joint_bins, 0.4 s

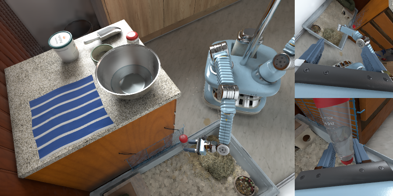R joints -16 85 -23 52 -65 78 -42, 671 -284 215, 8 -91 -40, -99 -4 -12, 45. L joints 33 -26 6 101 40 82 130, 357 277 732, 57 -61 -56, -47 -79 39, 94. Torso joints 25. Camera 1038 -316 1402, -47 -23 -85, -29 95 -10

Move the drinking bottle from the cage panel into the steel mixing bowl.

128 112 148 139 149 141 95 95 128 128 128 128 128 128 128 255 128
